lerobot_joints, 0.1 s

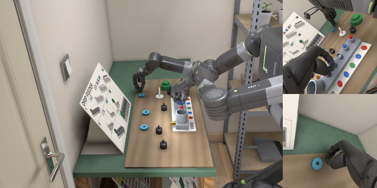R joints 47 19 -4 61 -2 -73 31, 644 -416 40, 0 0 -100, 80 -59 0, 6, tips 15 35 124, 24 55 126, 6 57 125, -10 40 63, -21 40 57. L joints 75 -1 -90 91 39 -76 69, 430 -171 86, 0 0 -100, -89 46 0, 6, tips 15 -34 124, 24 -52 125, 6 -58 126, -10 -43 55, -22 -41 51. Torso joints 299. Base. Camera 565 1095 843, 4 -87 -49, -100 -1 -7
{"right_j1.pos": 47.1, "right_j2.pos": 19.0, "right_j3.pos": -4.4, "right_j4.pos": 60.7, "right_j5.pos": -1.7, "right_j6.pos": -73.5, "right_j7.pos": 30.8, "right_grip.pos": 6, "right_thumb_x.pos": 15.4, "right_thumb_y.pos": 35.5, "right_thumb_z.pos": 123.9, "right_index_x.pos": 23.7, "right_index_y.pos": 55.3, "right_index_z.pos": 125.7, "right_middle_x.pos": 6.1, "right_middle_y.pos": 56.9, "right_middle_z.pos": 125.4, "right_ring_x.pos": -9.7, "right_ring_y.pos": 40.1, "right_ring_z.pos": 62.5, "right_little_x.pos": -20.9, "right_little_y.pos": 39.5, "right_little_z.pos": 56.6, "left_j1.pos": 75.4, "left_j2.pos": -1.4, "left_j3.pos": -89.9, "left_j4.pos": 90.7, "left_j5.pos": 39.2, "left_j6.pos": -75.5, "left_j7.pos": 69.1, "left_grip.pos": 7, "left_thumb_x.pos": 15.3, "left_thumb_y.pos": -33.8, "left_thumb_z.pos": 124.1, "left_index_x.pos": 23.8, "left_index_y.pos": -52.2, "left_index_z.pos": 124.9, "left_middle_x.pos": 6.4, "left_middle_y.pos": -58.0, "left_middle_z.pos": 125.6, "left_ring_x.pos": -9.9, "left_ring_y.pos": -43.3, "left_ring_z.pos": 55.4, "left_little_x.pos": -21.8, "left_little_y.pos": -41.5, "left_little_z.pos": 51.0, "t1.pos": 298.6, "forward.pos": 0.0, "left.pos": 0.0, "turn_left.pos": 0.0}

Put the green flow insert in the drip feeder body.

{"right_j1.pos": 40.5, "right_j2.pos": 20.0, "right_j3.pos": -3.7, "right_j4.pos": 75.5, "right_j5.pos": 3.5, "right_j6.pos": -79.9, "right_j7.pos": 24.9, "right_grip.pos": 0, "right_thumb_x.pos": 16.7, "right_thumb_y.pos": 48.2, "right_thumb_z.pos": 119.5, "right_index_x.pos": 22.1, "right_index_y.pos": 47.9, "right_index_z.pos": 122.8, "right_middle_x.pos": 5.9, "right_middle_y.pos": 49.0, "right_middle_z.pos": 122.3, "right_ring_x.pos": -9.7, "right_ring_y.pos": 40.1, "right_ring_z.pos": 59.8, "right_little_x.pos": -20.7, "right_little_y.pos": 40.0, "right_little_z.pos": 55.0, "left_j1.pos": 75.4, "left_j2.pos": -1.5, "left_j3.pos": -89.8, "left_j4.pos": 90.6, "left_j5.pos": 39.2, "left_j6.pos": -75.7, "left_j7.pos": 69.1, "left_grip.pos": 9, "left_thumb_x.pos": 15.3, "left_thumb_y.pos": -32.3, "left_thumb_z.pos": 124.0, "left_index_x.pos": 23.8, "left_index_y.pos": -54.2, "left_index_z.pos": 124.9, "left_middle_x.pos": 6.4, "left_middle_y.pos": -60.0, "left_middle_z.pos": 125.5, "left_ring_x.pos": -10.0, "left_ring_y.pos": -43.6, "left_ring_z.pos": 55.3, "left_little_x.pos": -21.4, "left_little_y.pos": -41.5, "left_little_z.pos": 51.0, "t1.pos": 298.6, "forward.pos": 0.0, "left.pos": 0.2, "turn_left.pos": 0.0}
